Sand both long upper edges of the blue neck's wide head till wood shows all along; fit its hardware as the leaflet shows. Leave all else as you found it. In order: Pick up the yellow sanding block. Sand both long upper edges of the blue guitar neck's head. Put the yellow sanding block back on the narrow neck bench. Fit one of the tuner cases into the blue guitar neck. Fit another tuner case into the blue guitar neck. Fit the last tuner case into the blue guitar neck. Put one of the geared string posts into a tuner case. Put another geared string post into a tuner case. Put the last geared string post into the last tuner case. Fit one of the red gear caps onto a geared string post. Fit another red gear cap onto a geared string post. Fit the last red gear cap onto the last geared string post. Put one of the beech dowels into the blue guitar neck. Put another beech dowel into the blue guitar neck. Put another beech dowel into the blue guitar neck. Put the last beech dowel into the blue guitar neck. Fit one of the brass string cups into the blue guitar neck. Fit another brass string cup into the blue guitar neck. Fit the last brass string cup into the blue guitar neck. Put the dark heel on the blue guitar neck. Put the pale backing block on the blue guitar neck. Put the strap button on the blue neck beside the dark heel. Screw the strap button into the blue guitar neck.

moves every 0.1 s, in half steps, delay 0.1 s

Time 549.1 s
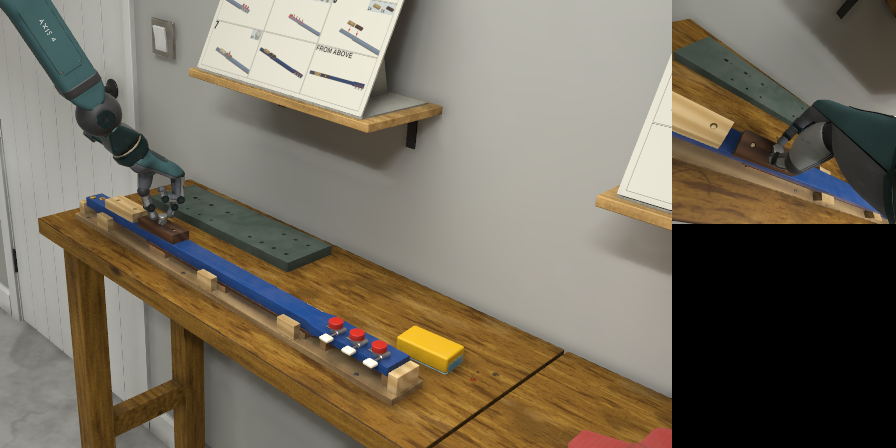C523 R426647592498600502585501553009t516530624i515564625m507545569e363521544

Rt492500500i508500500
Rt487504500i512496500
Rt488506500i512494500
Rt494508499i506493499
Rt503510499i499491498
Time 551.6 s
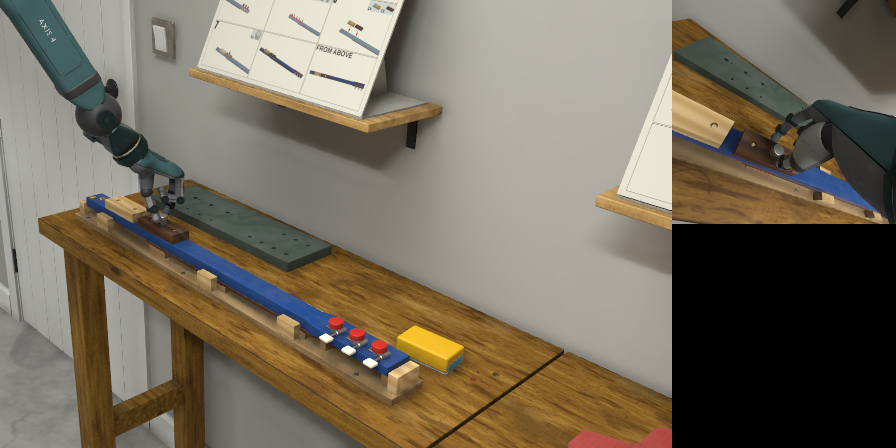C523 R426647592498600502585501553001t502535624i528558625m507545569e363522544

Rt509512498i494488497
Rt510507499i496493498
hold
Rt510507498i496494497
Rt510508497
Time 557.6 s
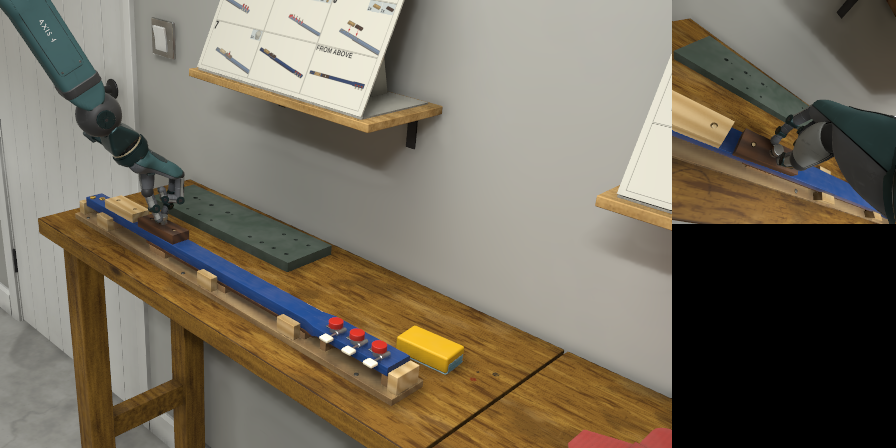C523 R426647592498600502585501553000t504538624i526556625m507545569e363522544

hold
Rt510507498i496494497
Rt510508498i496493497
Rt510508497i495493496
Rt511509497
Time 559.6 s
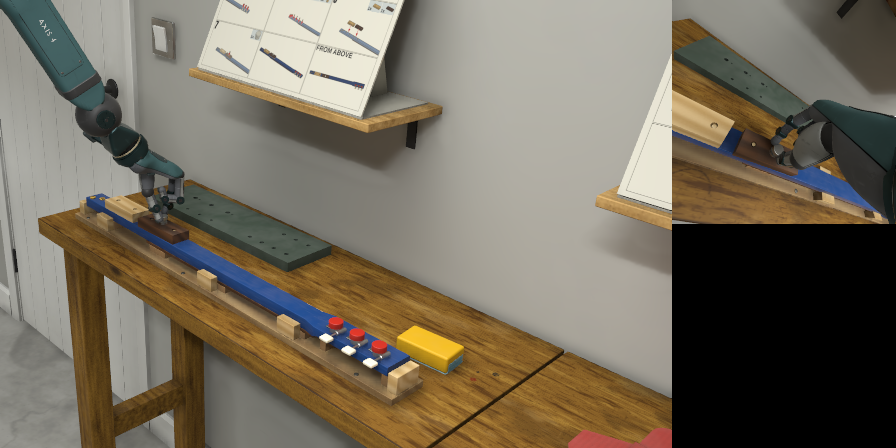C523 R426647592498600502585501553000t505538625i525556625m507545569e363522544

Ri497494497
Rt510507498i496493497
R500502500t510508497i495493497
Rt511509496i495492496
Ri496491496
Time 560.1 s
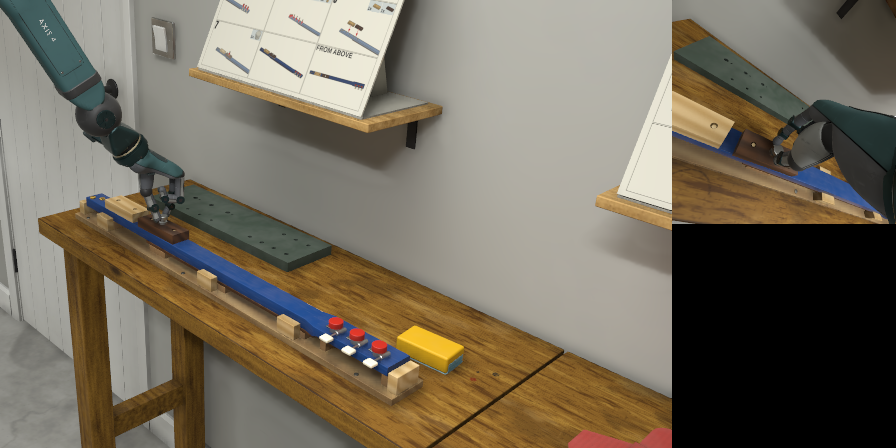C523 R426647592498600502585501553003t510534624i520559625m507545569e363522544

Rt510511496i497490496
hold
Rt504500500i497501500
Rt503498500i498503500
Rt503495500i499505500
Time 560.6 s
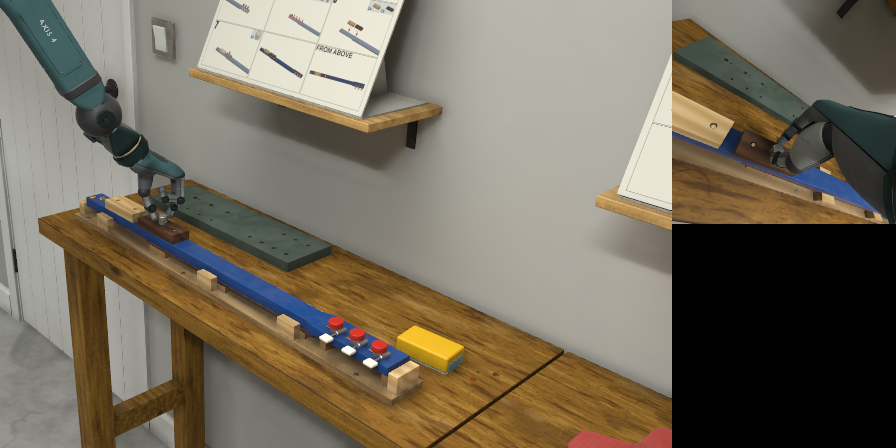C523 R426647592498600502585501553006t515532624i515562625m507545569e363522544

Rt500496500
Rt493498500i505502500
Rt488502500i511498500
Rt486506500i512494500
Rt491507500i508493500
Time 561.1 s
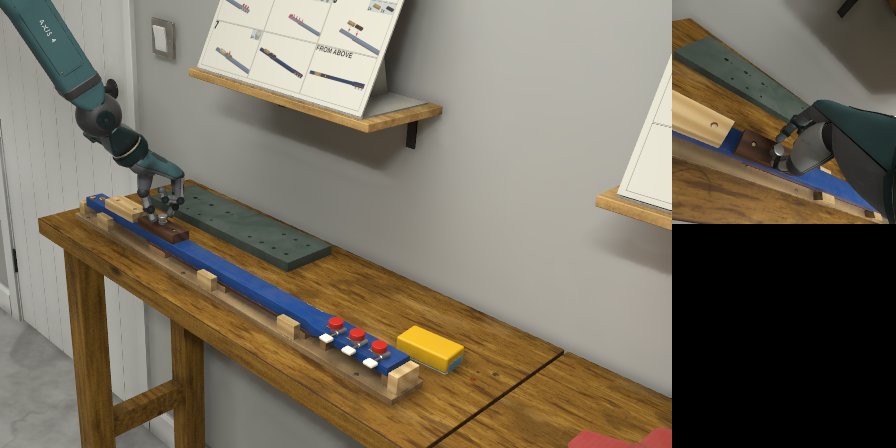C523 R426647592498600502585501553006t503532625i527562626m507545569e363522544

Rt499509499i501492499
Rt507511498i496489497
Rt510512498i495488497
Rt510507499i496493498
hold
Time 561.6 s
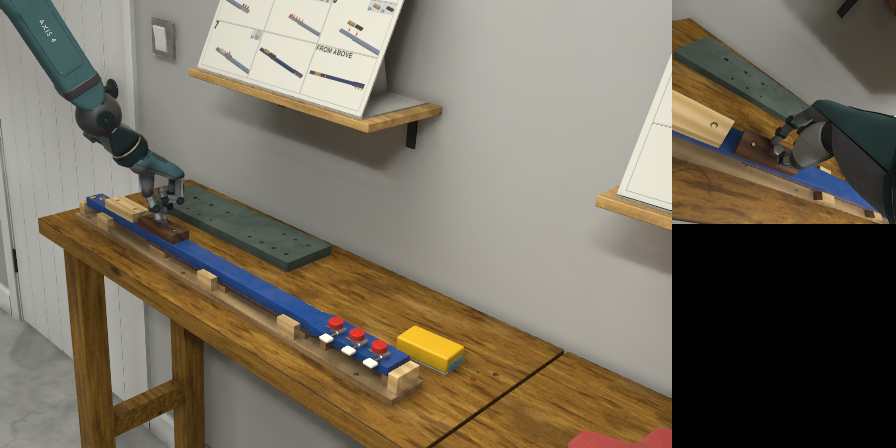C523 R426647592498600502585501553000t505538624i526555625m507545569e363522544

Rt510507498i496494497
Rt510508497i495493496
Rt511508497i495493496
Rt511509497i495492497
Ri496491497
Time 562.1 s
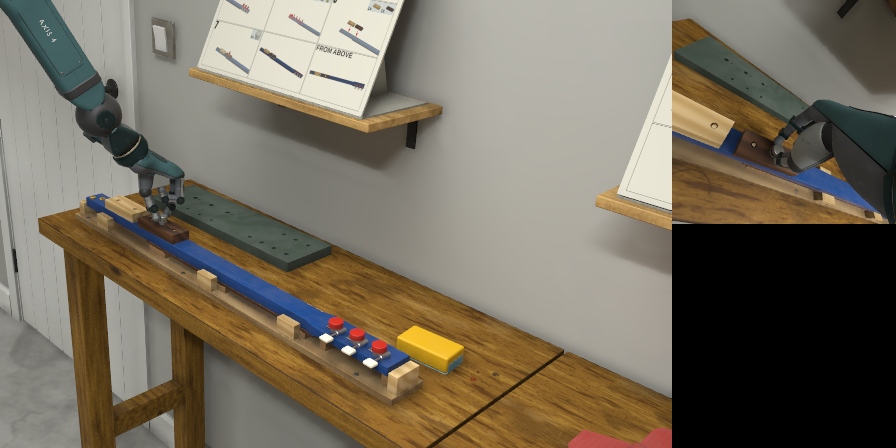C523 R426647592498600502585501553003t511534624i519560626m507545569e363522544

Rt509512496
Rt507512496
Rt503499500i499502500
Rt502495500i499505500
Rt501495500
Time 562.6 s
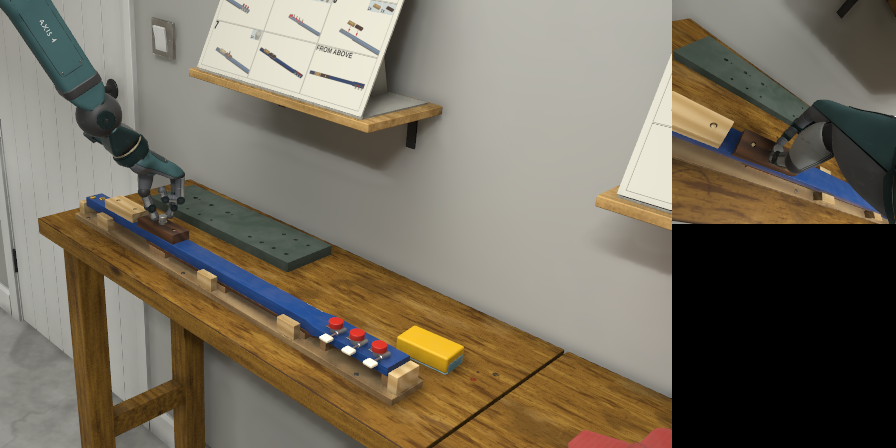C523 R426647592498600502585501553007t516532625i516563626m507545569e363522544

Rt496497500i503503500
Rt490500500i509499500
Rt486505500i512496500
Rt488506499i511494499
Rt496508499i504493499
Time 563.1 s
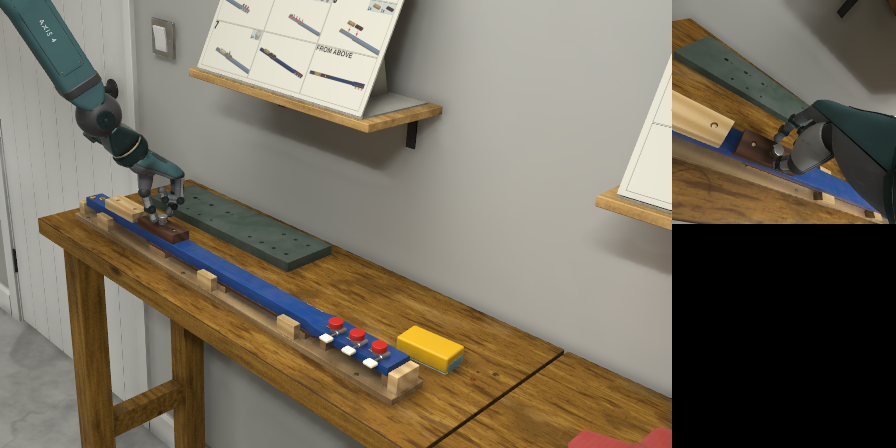C523 R426647592498600502585501553004t502533624i529561625m507545569e363522544

Rt504510499i497490498
Rt509512498i494488497
Rt510508499i495492498
hold
Rt510507499i496494498
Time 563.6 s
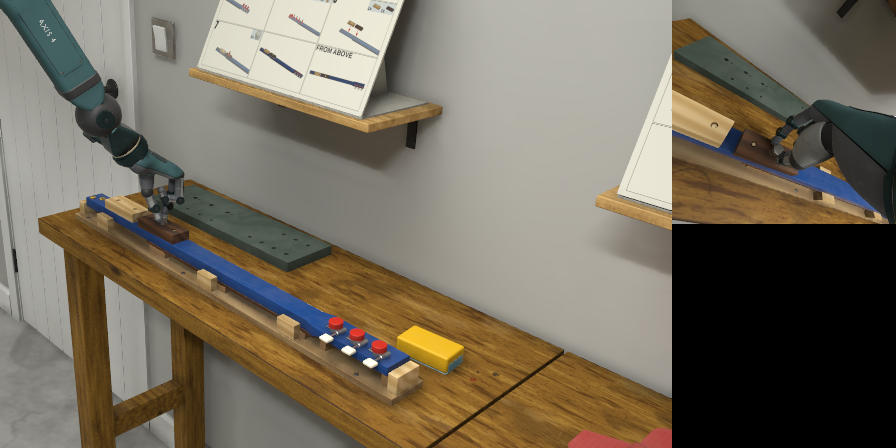C523 R426647592498600502585501553000t506537624i525556625m507545569e363522544

Rt510508498i496493497
Rt510508497i495493496
Rt510509496
Rt510510496i496491496
Rt509511496i497490497
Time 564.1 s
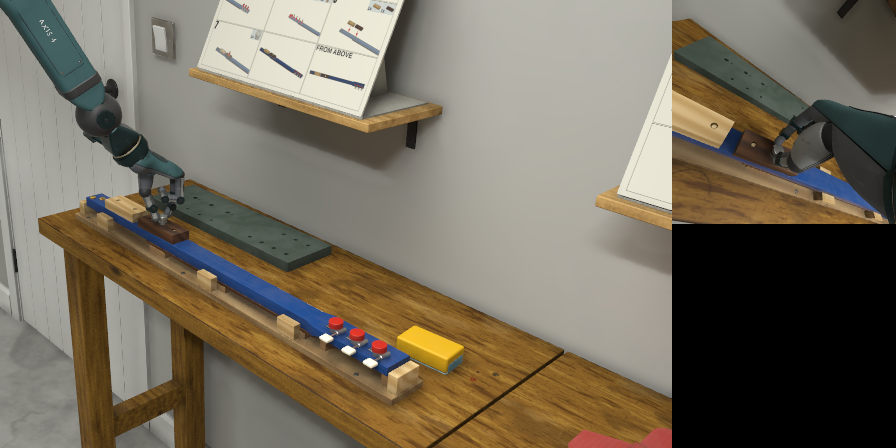C523 R426647592498600502585501553004t512533624i518560625m507545569e363522544

Rt508512496
Rt504500500i498501500
Rt502497500i499503500
Rt501495500i499505500
Rt498496500i501503500
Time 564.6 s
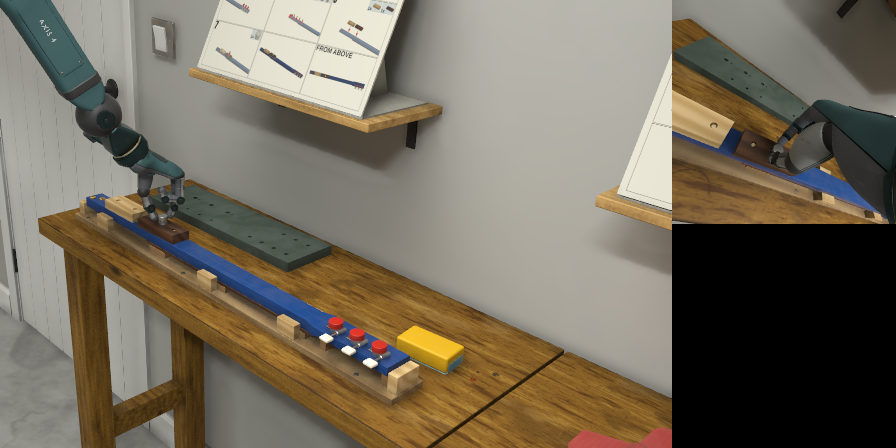C523 R426647592498600502585501553009t516530624i515565626m507545569e363522544

Rt493499500i507501500
Rt488503500i512497500
Rt487506500i512494500
Rt493507499i507493499
Rt501509499i500491498
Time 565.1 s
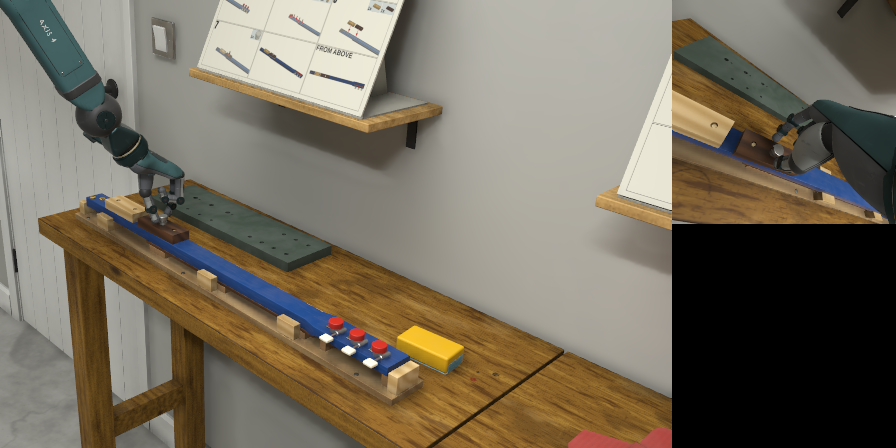C523 R426647592498600502585501553002t502535624i529559625m507545569e363522544

Rt507511498i495489497
Rt509511499i494489497
Rt509507499i495494498
Rt509507499
Rt510507498i496494497
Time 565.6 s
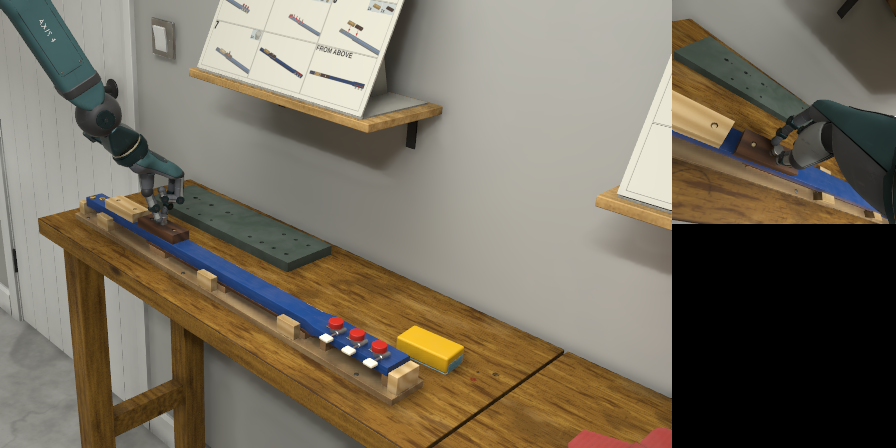C523 R426647592498600502585501553000t506537624i524556625m507545569e363522544

Rt510508497i496493497
Rt511509497i496492497
Ri496491496
Rt509511496i496491496
Rt508512496
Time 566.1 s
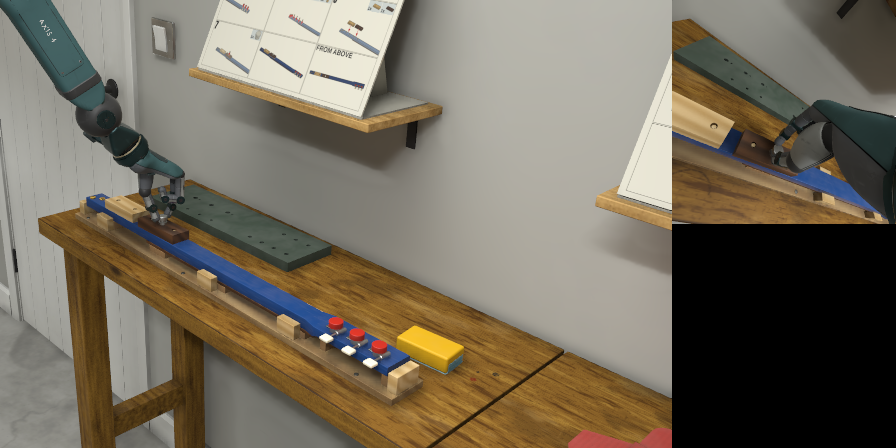C523 R426647592498600502585501553004t513533625i518560625m507545569e363522544

hold
Rt502498499i499502500
Rt501495499i499505500
Rt500495500i500505500
Rt494497500i504503500
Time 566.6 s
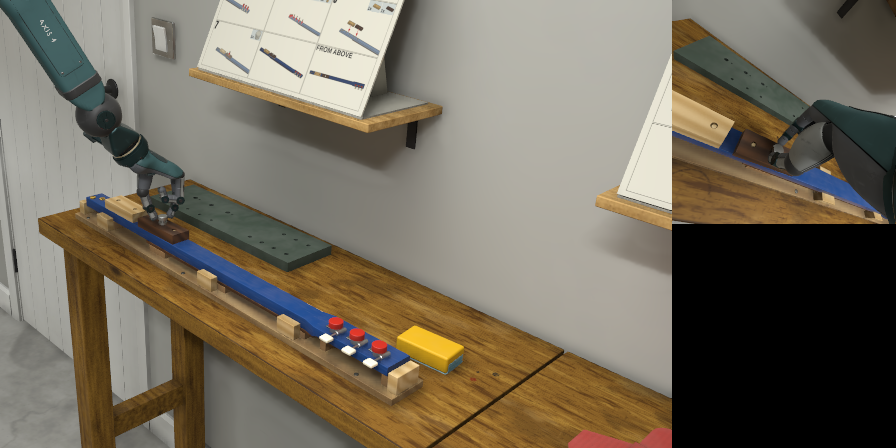C523 R426647592498600502585501553010t516529624i515565625m507545569e363522544

Rt489501500i510499500
Rt486505500i512495500
Rt490507500i509493500
Rt498508500i503492499
Rt505511499i497490498
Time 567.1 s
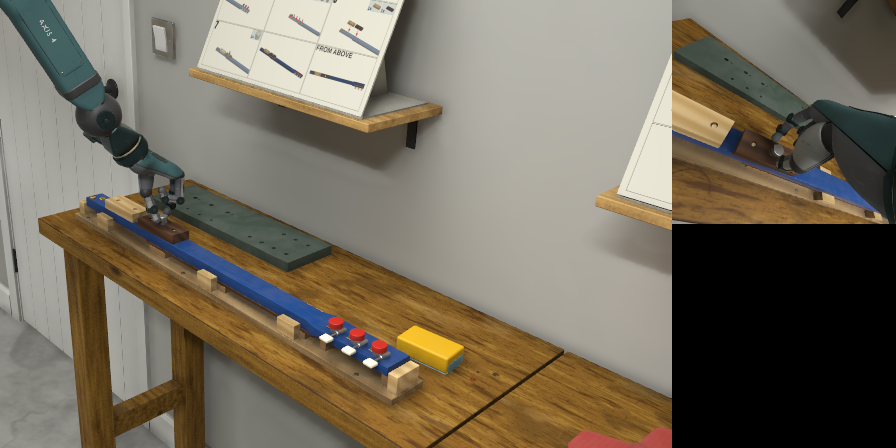C523 R426647592498600502585501553002t502535624i528559625m507545569e363522544

Rt509512498i494488497
Rt510507499i496492498
Ri496494498
Rt510507498
Rt510508498i496494497
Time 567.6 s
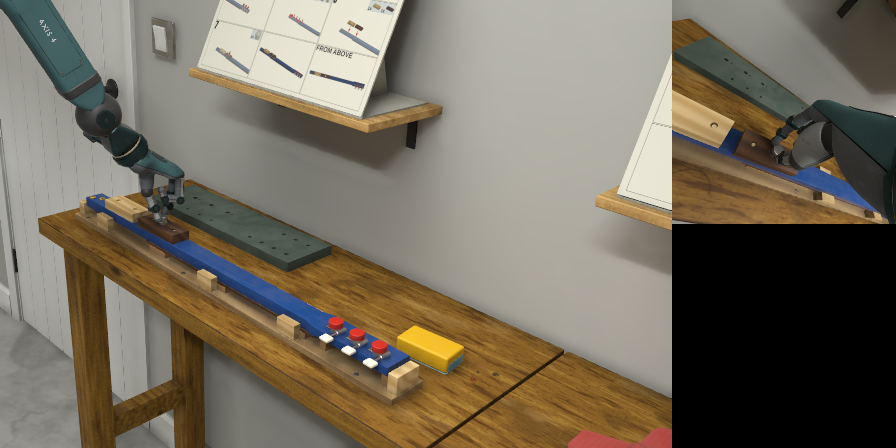C523 R426647592498600502585501553000t506536624i524557625m507545569e363522544

Rt510509497i495493496
Rt510509496
Rt511510496i496491496
Ri497490497
Rt508512496
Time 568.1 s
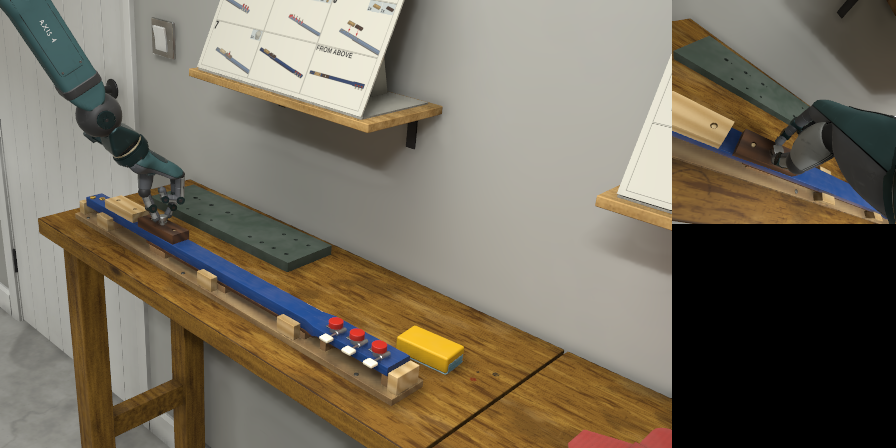C523 R426647592498600502585501553004t515533624i516561625m507545569e363522544

Rt502499500i498501500
Rt501496500i499504500
Rt501495500i500505500
Rt497496500i502503500
Rt491499500i508500500
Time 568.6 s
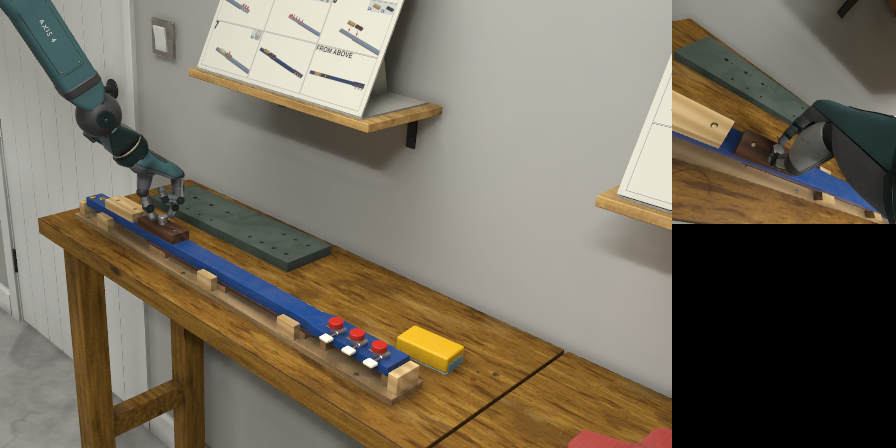C523 R426647592498600502585501553011t516529624i516565625m507545569e363522544

Rt487504500i512496500
Rt487507500i511494500
Rt494508499i505493499
Rt503510499i499491498
Rt509512498i495489497
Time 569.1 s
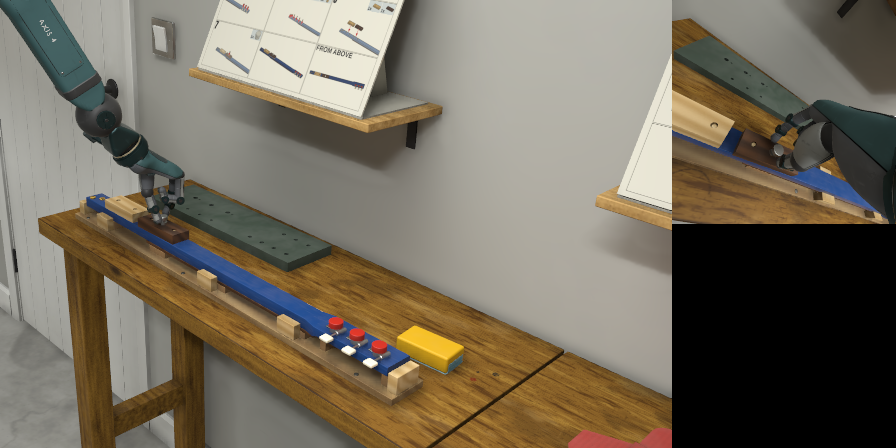C523 R426647592498600502585501553000t503537624i528557625m507545569e363522544

Rt511508500i495491498
hold
Rt509507499i496494498
Rt510507498i496493497
R500502500t510508497i495493496
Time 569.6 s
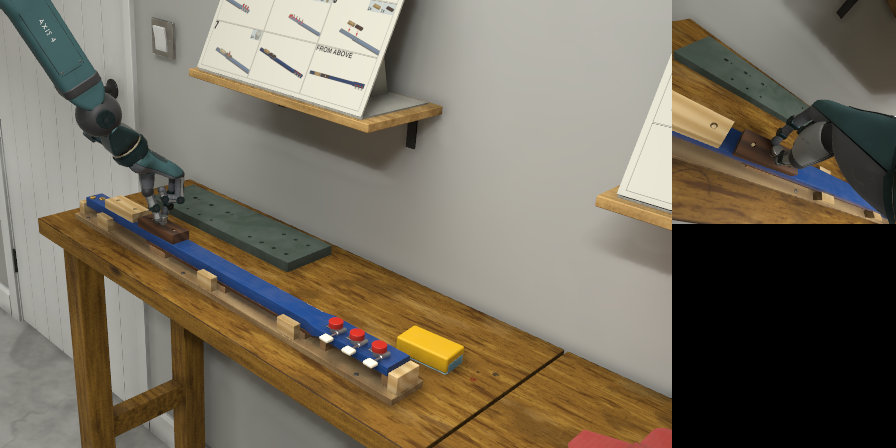C523 R426647592498600502585501553000t506536625i524557626m507545569e363522544

Rt510509496i495492496
Rt511510496
Ri497490497
Rt509512496
Rt504500500i497501500
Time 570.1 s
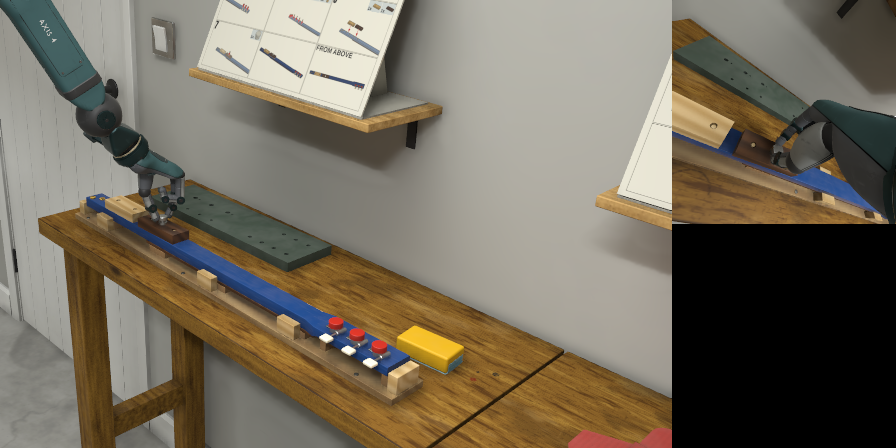C523 R426647592498600502585501553004t514533624i517561626m507545569e363522544

Rt503497500i499503500
Rt502495500i499505500
Rt499496500i500504500
Rt493498500i505502500
Rt488502500i511498500
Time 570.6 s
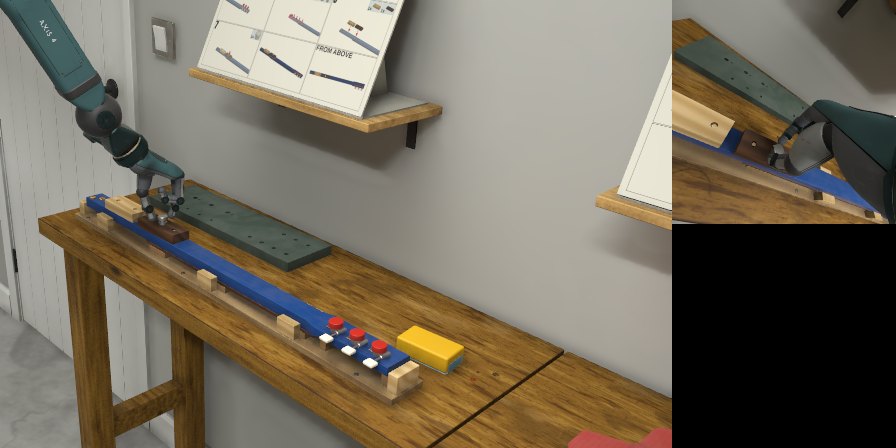C523 R426647592498600502585501553011t515529624i516566626m507545569e363522544

Rt487506500i513494500
Rt491507499i508493499
Rt499509499i501491498
Rt506511499i495489497
Rt509512499i494488497
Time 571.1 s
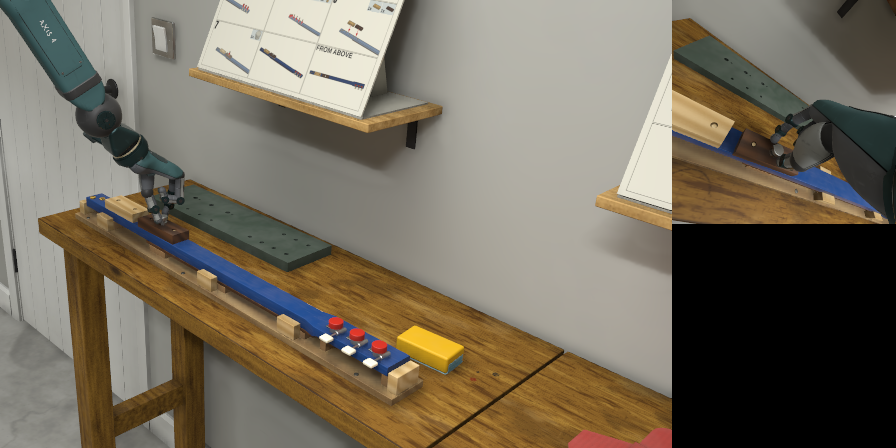C523 R426647592498600502585501553000t504537624i527556624m507545569e363522544

Rt510507499i496493498
hold
Rt510507498i496494497
Rt510508498
Rt511509497i495493497
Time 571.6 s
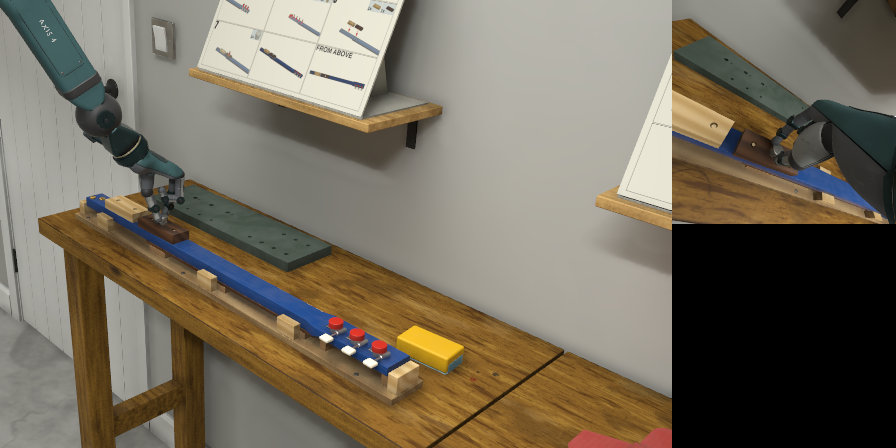C523 R426647592498600502585501553001t508535625i523558625m507545569e363522544

Ri495492496
Rt510510496
Rt509512496i497490497
Ri499489497
Rt503499499i498502500
